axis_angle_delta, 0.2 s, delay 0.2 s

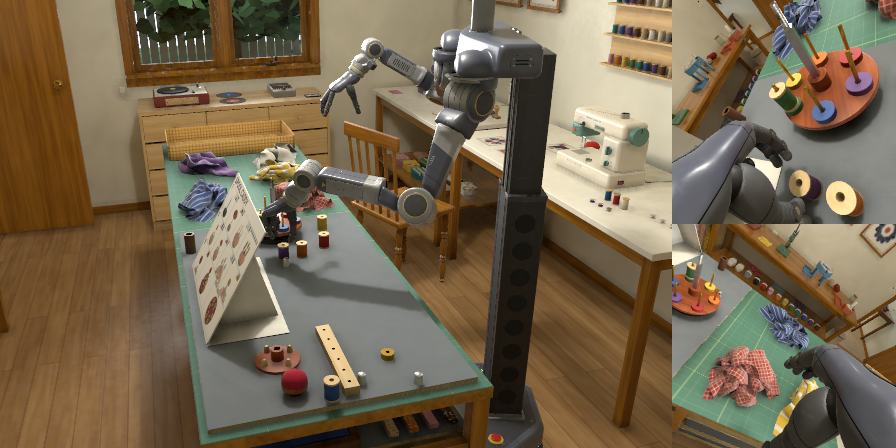R 440 -364 318, 0 0 -100, 97 26 0, 96, tips 15 -12 123, 21 106 124, 4 106 125, -13 107 122, -28 104 102. L 580 166 85, 0 0 -100, -86 51 0, 44, tips 15 -17 124, 24 -76 126, 7 -76 125, -10 -40 66, -21 -39 59. Base. Camera 300 1837 841, 7 -92 -39, -100 -7 -2

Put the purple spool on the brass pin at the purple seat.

right position: 0.0 0.0 0.0
left position: 0.0 -0.1 -1.6; rotation: 0.70 0.13 0.71 0.1; gripper: 4.4; thumb: 0.0 0.0 0.0; ring: 0.0 0.0 0.0; little: 0.0 0.0 0.0
base: 0.0 0.0 0.0
